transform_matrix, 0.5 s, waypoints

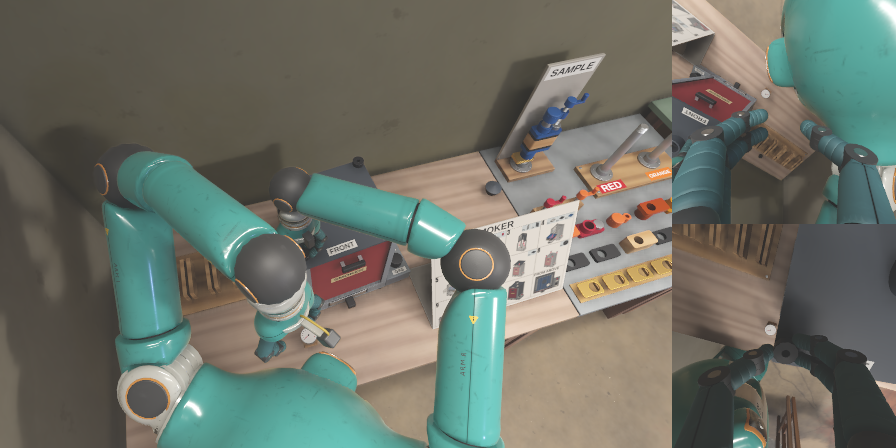R 369 122 353, 1 0 -100, 82 -57 1, 19, tips 0 -19 145, 12 17 146, -12 18 146. L 174 55 503, 0 0 -100, -95 33 0, 35, tips 0 27 146, 12 -25 147, -12 -25 147. Base. Camera 36 -58 1109, 48 15 -86, 31 -95 1
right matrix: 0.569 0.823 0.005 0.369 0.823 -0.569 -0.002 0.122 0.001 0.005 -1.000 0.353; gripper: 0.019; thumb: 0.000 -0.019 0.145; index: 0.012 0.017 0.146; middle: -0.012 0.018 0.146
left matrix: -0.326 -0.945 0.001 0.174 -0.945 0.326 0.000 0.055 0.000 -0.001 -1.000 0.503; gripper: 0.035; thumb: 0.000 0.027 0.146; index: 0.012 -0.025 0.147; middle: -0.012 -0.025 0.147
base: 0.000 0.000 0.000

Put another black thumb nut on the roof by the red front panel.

right matrix: 0.945 0.328 0.000 0.369 0.328 -0.945 -0.002 0.121 0.000 0.002 -1.000 0.356; gripper: 0.004; thumb: 0.000 -0.010 0.142; index: 0.012 0.011 0.144; middle: -0.012 0.011 0.144
left matrix: -0.326 -0.945 0.001 0.173 -0.945 0.326 0.000 0.054 0.000 -0.001 -1.000 0.503; gripper: 0.036; index: 0.012 -0.026 0.147
